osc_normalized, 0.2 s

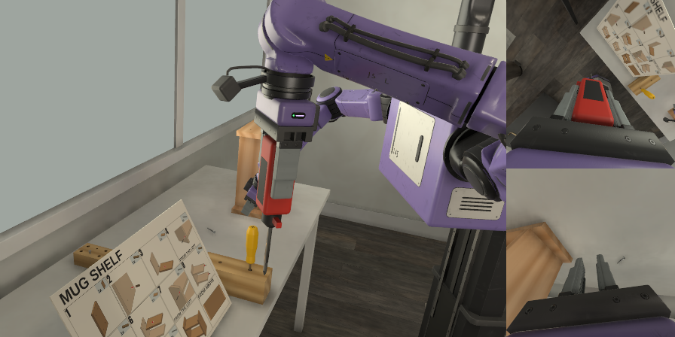R 464 -384 850, 29 -41 -87, 43 87 -26, 24. L 460 351 1243, 2 0 -100, 28 -96 1, 46. Base. Camera 518 897 1458, -4 -94 -34, -100 2 7

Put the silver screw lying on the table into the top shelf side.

[0.144, 0.008, 0.011, 0.150, 0.066, -0.144, 0.49, 0.002, -0.002, -0.002, 0.000, 0.000, 0.000, 0.23, 0.000, 0.000, 0.000]
